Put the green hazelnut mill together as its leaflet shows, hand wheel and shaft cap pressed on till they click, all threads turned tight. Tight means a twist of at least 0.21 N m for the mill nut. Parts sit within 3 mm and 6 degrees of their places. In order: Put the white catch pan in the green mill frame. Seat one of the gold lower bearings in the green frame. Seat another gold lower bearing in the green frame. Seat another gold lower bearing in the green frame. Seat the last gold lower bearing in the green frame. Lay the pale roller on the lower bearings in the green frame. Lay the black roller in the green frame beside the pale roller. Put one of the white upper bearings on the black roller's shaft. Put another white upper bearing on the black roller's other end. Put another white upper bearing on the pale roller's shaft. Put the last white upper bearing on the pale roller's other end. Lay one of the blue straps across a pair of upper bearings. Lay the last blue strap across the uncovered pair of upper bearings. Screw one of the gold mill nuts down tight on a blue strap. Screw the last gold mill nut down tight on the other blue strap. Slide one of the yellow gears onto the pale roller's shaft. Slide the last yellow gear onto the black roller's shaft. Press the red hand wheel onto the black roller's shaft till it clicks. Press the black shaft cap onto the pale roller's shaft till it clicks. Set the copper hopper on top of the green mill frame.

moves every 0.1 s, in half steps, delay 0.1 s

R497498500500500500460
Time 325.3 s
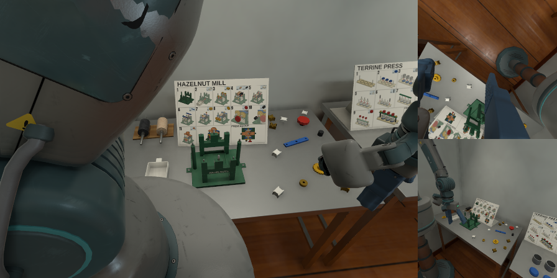C542 R576596311500600500413500451090e526452296

R482498510499502498460
R460496527496504498460
R433496545490506498460
R415496561487508498476
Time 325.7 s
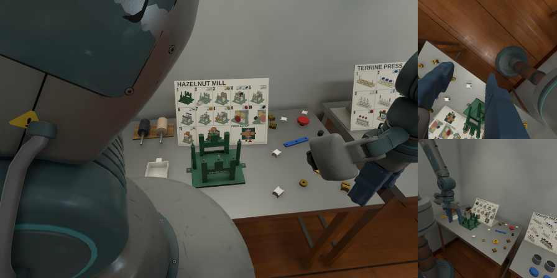C542 R571596314501600498412500453051e524451298

R406496566486508496500
R405494568489508496500
R405496565489508496500
R405496565487510498500
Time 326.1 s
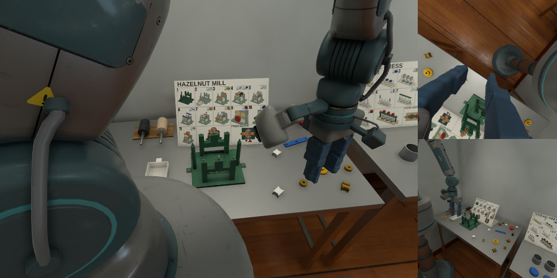C542 R552596328504599488409499458040e514448309

R405496565487510498500
R406496566489508499500
R406496566489508499500
R406496566489510499500
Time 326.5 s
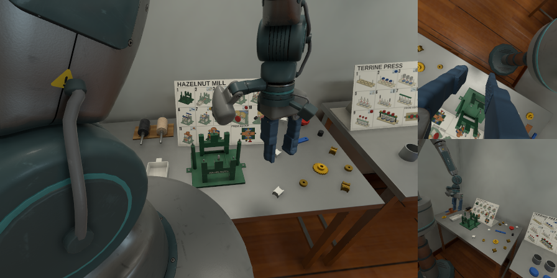C542 R530595344506597477406497465040e500448323

R405494565490510498500
R405494565490508498500
R405496565489508499500
R406496566489510499500
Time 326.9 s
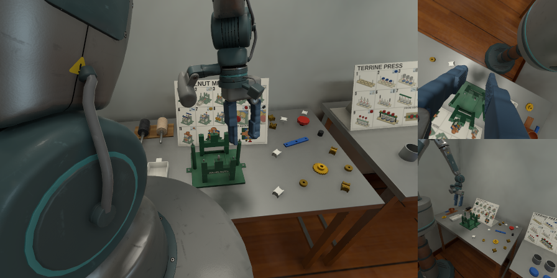C542 R513595356507595470405498470040e491450331

R406496566489510499500
R405496565489510499500
R405496565489510499500
R405494565489510499500
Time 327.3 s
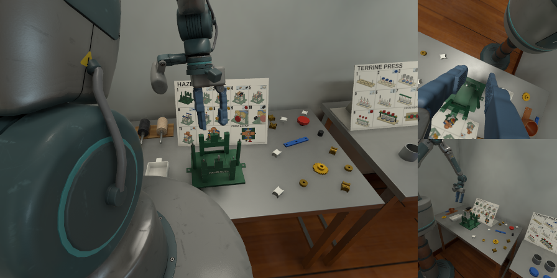C542 R491594371507591460403498478040e477456344

R404494566489510499500
R404496566487510501500
R404496566487510501500
R406496566489510499500
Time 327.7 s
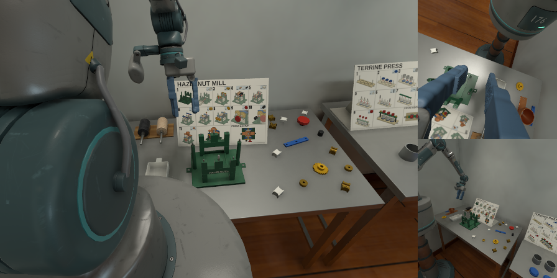C542 R471593386506587451401498485040e466465354

R406494566489508499500
R405494565489508499500
R407494563487510498500
R408496562487510498500
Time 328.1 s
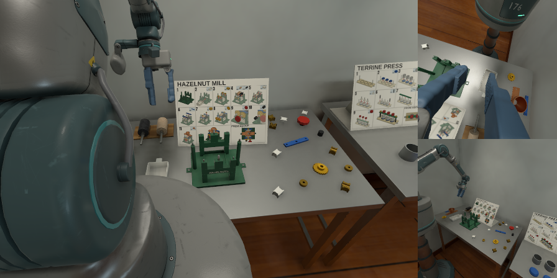C542 R454593398505583445401499490040e459474361

R421496553490508501500
R439496540493506501500
R466496522496504501500
R484498506
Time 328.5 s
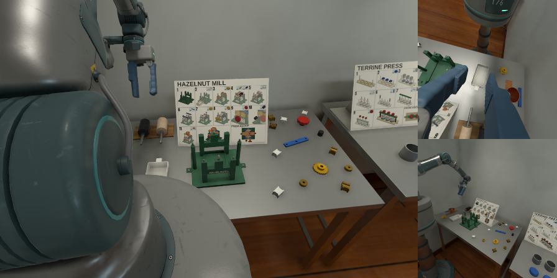C542 R439592408504579439400501495040e451488368

hold
hold
hold
hold
R500496497
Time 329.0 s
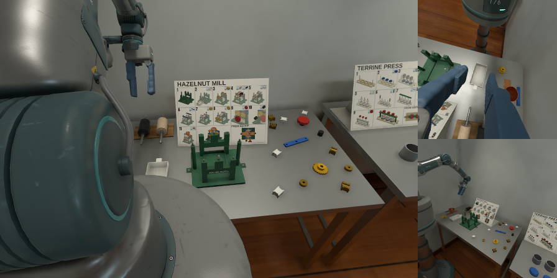C542 R438592409503579438400500495040e450491369

hold
R500494494
hold
hold
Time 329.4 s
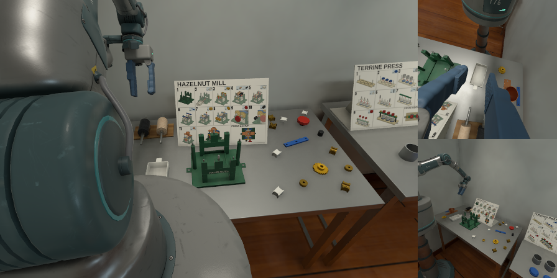C542 R439592409503579438400500495040e450490369

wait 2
R497504497
R499512496e498522504
R499520496e498532504
R500528497e498540501
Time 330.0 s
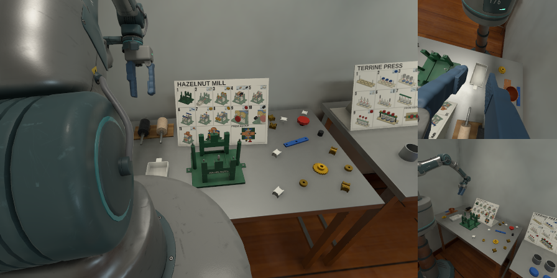C542 R438594409503579438400500495040e450493369

R500534497e498546504
R499544496e498552504
R499548496e497556505
R499546496e498554504
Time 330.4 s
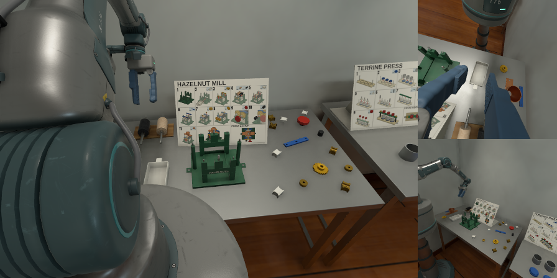C542 R439603409503579438400500495040e450502369

R500540497e498550504
R500534497e500546503
R500536497e498548501
R499538496e498550501
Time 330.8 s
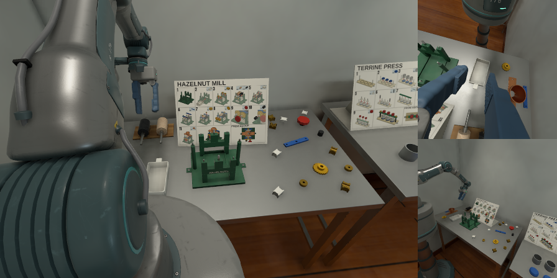C542 R439611409503579438400500495040e450508369

R499542496e497552503
R497538497e498550504
R499538498e498548504
R500532497e500544503
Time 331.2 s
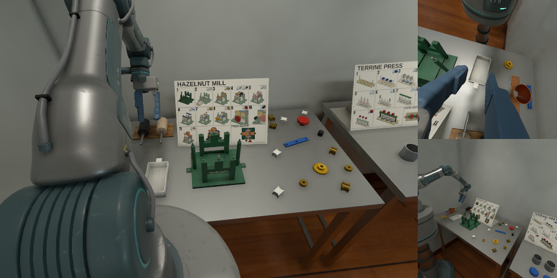C542 R439619409503579438400500495040e450517369

R499536496e500546503
R499538496e498548501
R499540496e497550503
R500536497e500548503
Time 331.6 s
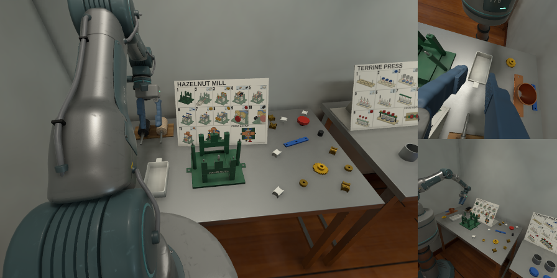C542 R438628409503579438400500495040e450525369

R500536497e500548503
R500538497e500550503
R499542496e498552504
R499540496e497550503
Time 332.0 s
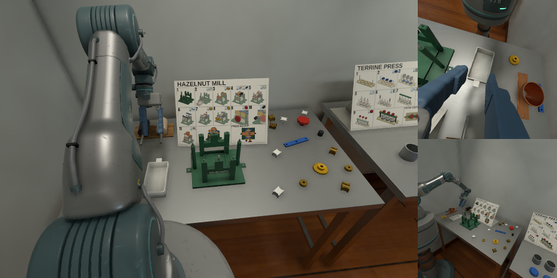C542 R439636409503579438400500495040e450534369

R499538498e498550501
R499540498e500552503
R500540497e500550503
R499540496e498550504
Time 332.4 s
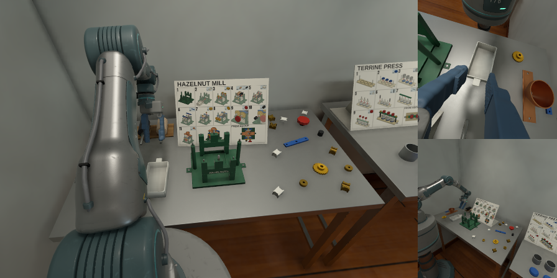C542 R438646409503579438400500495040e450545369

R500538497e500548503
R500540497e498548504
R500534497e498544501
R499534496e498544501
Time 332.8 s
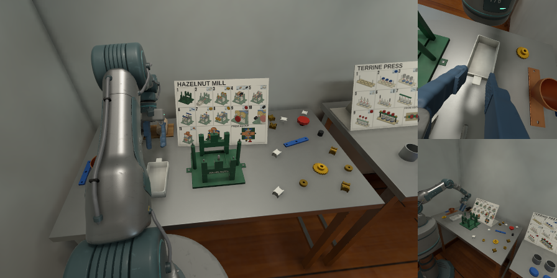C542 R439654409503579438400500495040e450552370

R499532496e498544501
R499528498e498542501
R499518498e498534501
R500508497e498522501
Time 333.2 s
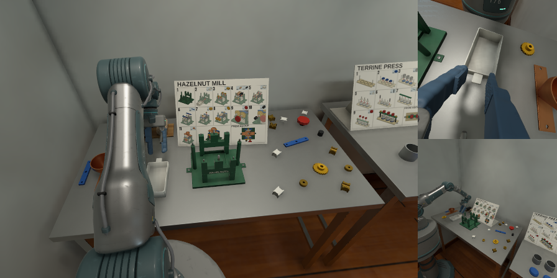C542 R439661409503579438400500495040e450559369

hold
hold
hold
hold
hold
